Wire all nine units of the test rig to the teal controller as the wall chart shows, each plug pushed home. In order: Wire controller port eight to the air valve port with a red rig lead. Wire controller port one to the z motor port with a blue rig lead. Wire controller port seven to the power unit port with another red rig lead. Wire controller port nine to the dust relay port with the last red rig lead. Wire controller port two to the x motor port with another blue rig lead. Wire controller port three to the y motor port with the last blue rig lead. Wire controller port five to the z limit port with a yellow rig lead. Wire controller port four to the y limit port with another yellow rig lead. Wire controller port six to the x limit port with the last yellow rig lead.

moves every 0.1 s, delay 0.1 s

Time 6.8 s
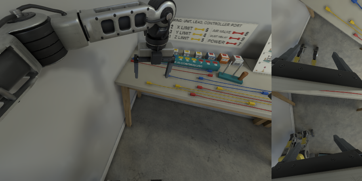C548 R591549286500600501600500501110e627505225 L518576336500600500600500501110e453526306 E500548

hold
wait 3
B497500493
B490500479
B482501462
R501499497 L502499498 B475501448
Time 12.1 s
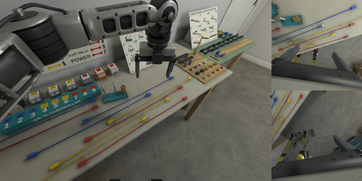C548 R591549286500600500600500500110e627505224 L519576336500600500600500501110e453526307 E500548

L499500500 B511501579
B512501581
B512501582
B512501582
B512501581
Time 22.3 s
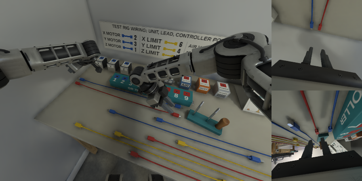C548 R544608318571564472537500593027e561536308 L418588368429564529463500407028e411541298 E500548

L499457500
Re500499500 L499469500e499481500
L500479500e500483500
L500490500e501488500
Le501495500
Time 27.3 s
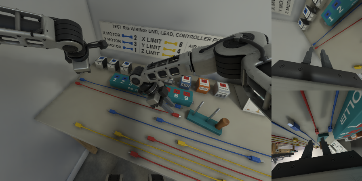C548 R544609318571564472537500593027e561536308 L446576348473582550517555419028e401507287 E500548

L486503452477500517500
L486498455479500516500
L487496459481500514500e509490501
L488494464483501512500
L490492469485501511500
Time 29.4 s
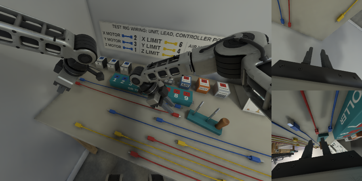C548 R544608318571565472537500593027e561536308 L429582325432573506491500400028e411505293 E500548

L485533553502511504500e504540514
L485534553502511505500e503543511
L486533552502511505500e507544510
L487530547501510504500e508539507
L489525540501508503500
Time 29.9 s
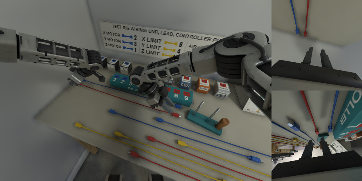C548 R544608318571565472537500593027e561536308 L421600354429567520473500404028e415525300 E500548

L492518529502506502500
L495512519501504501500
L497506510
L500501504501501500500
L501500500501501500500
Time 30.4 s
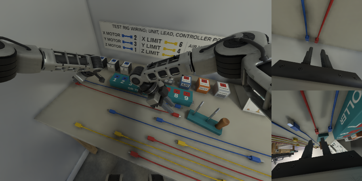C548 R544608318571564472537500593027e561536308 L417608368429565527464499407028e421536302 E500548

hold
hold
R503504500 L497504502
R507509499 L494509503
R512516498500499499500 L492516505
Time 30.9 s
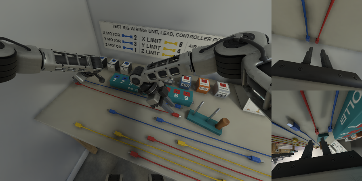C548 R544609318571565472537500593027e561536308 L417609368429564528464500407028e420536302 E500548

R514520497 L490520506
R513519497 L489520505e501520498
R510516497 L491516504
R507511498 L493511503
R504507499 L497506502
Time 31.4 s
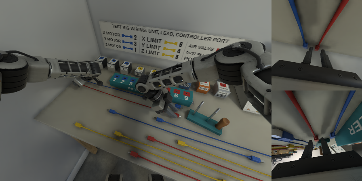C548 R551618317572564473536499593027e564541307 L412618370429564527464500407028e422544302 E500548

L499503500
hold
hold
R500502500500500500473 L500501500500500500473
hold
hold
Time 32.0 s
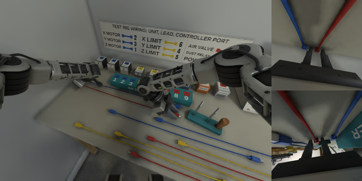C548 R552620317572564473536500593015e564542307 L411620371429564528464500407028e422545302 E500548

hold
hold
hold
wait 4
R500496500 L501495500
R499489501 L503488500
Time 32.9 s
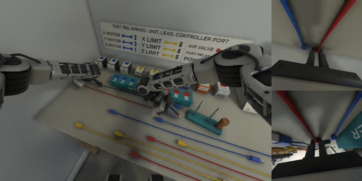C548 R552619317572564473536499593013e564542307 L411620371429564528464500407013e422545302 E500548

R499476505501500502500 L509476499500499498500
R502467508501500504500e514472500 L515466498500499495500
R509458512502500507500 L522457498499498492500
R514452516504500510500 L529452497498496489500
R519449520505500513500 L535449497498496487500
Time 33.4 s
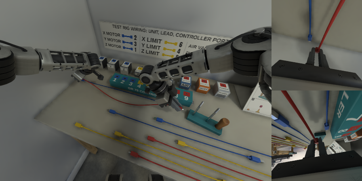C548 R553606320568569474535500594013e571531307 L417606370433569527465502406013e418536301 E500548

R523448522505500514500 L537448498498496485500e502471500
R524448522505500514500e538469479 L538448498498495484500
R524449523505500514500e533471477 L539449498498495484500
R526455526506500516500 L543455498498495483500
R529463529507500518500 L548463499498495481500
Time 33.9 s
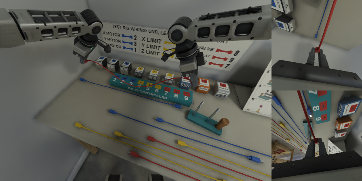C548 R565578331547586482535500594013e592513297 L437578369453586520474508404013e419521301 E500548

R534476534508499520500 L556475499498494478500
R537486539509499522500 L562487498498493475500
R540495543509500524500 L567496499497493473500e521504506
R540500544510500525500 L570500499497493472500
R534506540510500524500 L570504497498493474500
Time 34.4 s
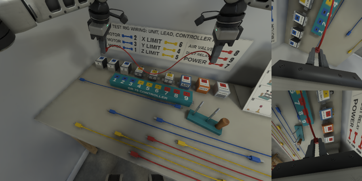C548 R583565351509600496535501594013e606514287 L469566368492599512490511401013e430519304 E500548

R524510534509500522500 L567509493498494476500
R509516525508500518500 L564515489498495479500e510518503
R496521518506500515500 L562520485498495483500e512517503
R486525512505500514500 L560524482499496485500
R481527509505500513500 L559526481499497486500
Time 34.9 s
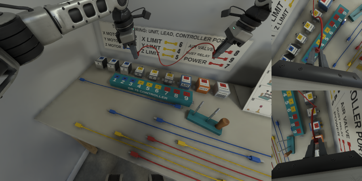C548 R593571367471595510534500594013e606524289 L505572363531595509506508400013e438528307 E500548

R480527507505500512500 L558527480499497487500
R480526507504500512500 L558527479499496488500
R481527506504500512500 L558527480499496488500e522522497
R481527506504500511500e498518501 L556527481499497488500e524522495
R484528506504500510500e496517502 L548528483500497489500e524523495
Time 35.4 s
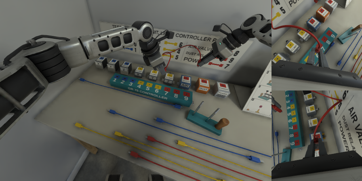C548 R583586371450585518534500594013e606535290 L538586353552585510514503401013e449541307 E500548

R487528505503500508500 L538529487500498491500e520523493
R492527503502500505500 L524528492500499494500
R495525501501500503500 L513525495500499497500
R497518500 L505518498
R499511500 L501512500
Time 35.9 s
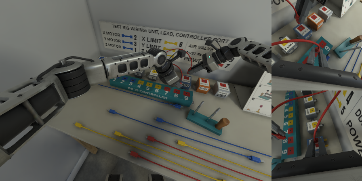C548 R577600373439576521534500594013e603544291 L556600346564576511518500402013e459552303 E500548

R500505500
hold
L500500500
hold
hold
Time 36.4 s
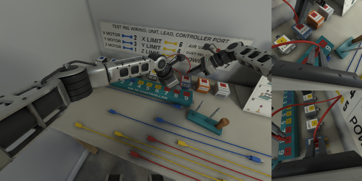C548 R576603373439576522534500594013e602546291 L556603346564576512518500402013e460553303 E500548

hold
hold
hold
hold
hold
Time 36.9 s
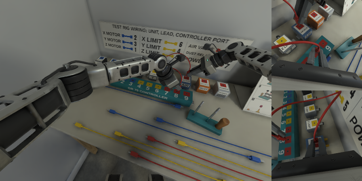C548 R576603373439576521534500594013e602546291 L556603346563576512518500402013e460553303 E500548

hold
hold
R501501500 L500502500
R502502500 L499504500
R501504500 L499506500
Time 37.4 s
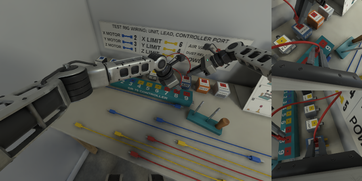C548 R577603373439576522534500594013e602546291 L556604346563576512518500402013e460553303 E500548

R501505500 L499506500
R500506500501500499500 L500505500
R500506500 L500505500
R500506500500500500500 L500506500
R500507500 L500507500
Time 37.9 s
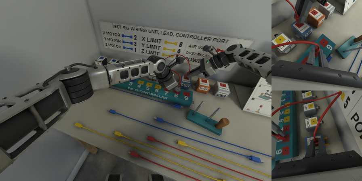C548 R577606373439576522534499594013e601548292 L556606347564576512518500402013e460555302 E500548

R500509500 L500509500500500500500
R500510500 L500511500
R499512500 L500512500
R499514500 L500513500
R499515500 L500515500
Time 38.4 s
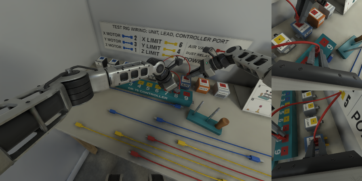C548 R577607374439576523534499594013e601549293 L556608347565575513518501402013e460557302 E500548

R500514500 L500514500
R500514500
R501503502499500500500 L501502502499500501500
R500503501499500499500 L500502501
hold
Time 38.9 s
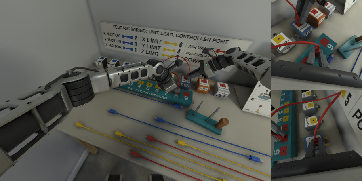C548 R577608374438575522534500594013e600549293 L556608347565575512518501402013e461557302 E500548

hold
hold
hold
hold
R500503500500500499500 L500503500500500501500
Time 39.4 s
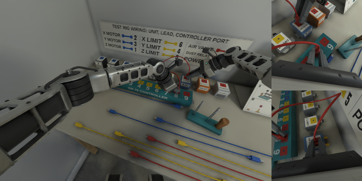C548 R577608373439576522534500594013e600549292 L556608347565575512518500402013e460557302 E500548

R500504500500500499513 L500504500500500501513
hold
hold
hold
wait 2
R503496500 L497497499
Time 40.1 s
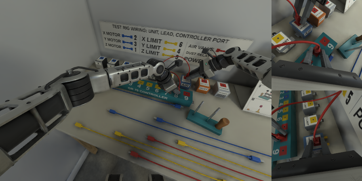C548 R577609373439576522534500594026e600549292 L556609346564576512518501402026e460557301 E500548

R507489498 L493491498
R511477495500500500500 L489480497500500500500
R511467492 L486470496
R509457490500500499500 L486460493
R505449489499500497496e521472485 L486453492500501501500e479473508
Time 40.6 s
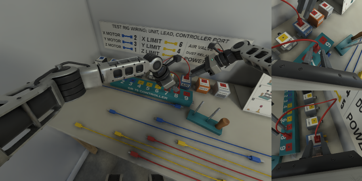C548 R581600371440577522534500594026e606545289 L551601345564576512518501402026e453554304 E500548

R502445489498501493500e516468489 L482457493500501504500
R498447490497502487500 L475467497500502508500
R493456488496503480500 L463485503500503514500
R489467485495504475500 L452500509501505519500
R481479478495505472500e496470500 L443511513501506523500
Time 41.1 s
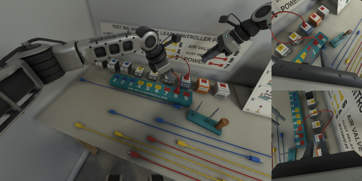C548 R580571364461590520537495593022e613526282 L536583343551585511514504401026e441539307 E500548

R473488472495505471500e490472506 L438518516501506525500
R468495467494505471500e483476512 L435520517501506526500
R465499464494505471500e475477518 L434520517502506526500
R464500462494505471500 L434519518502506526500
R464500463494505471500 L435518518502506526500e496492500
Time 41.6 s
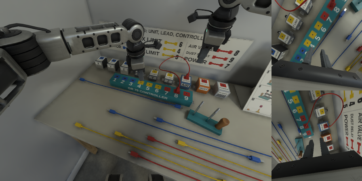C548 R567566349511599513539483590022e607514287 L505591351513599509501509400026e437534307 E500548

R467505466494505472500 L435518517502505526500e498494501
R471513469495505474500e445484524 L435516518502505526500e499498500
R478527476495504478500e444488520 L436516517501506526500e499502500
R487540484496504481500e450505519 L436515517502506526500e500504500
R494553491497504484500e459527519 L436515518502506526500e501507499
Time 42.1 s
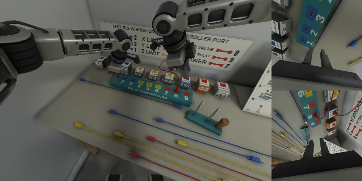C548 R551572332558581503536472589022e580505300 L469600360467593513485509401026e435532306 E500548

R498560495497503487500e465540517 L438515518502506526500e503510499
R499558497497502489500e469542513 L444513516502506523500
R499550497498501490500 L453510514502505520500
R499537497499501492500 L465508510501503515500
R500524499500500495500 L479506506501502509500
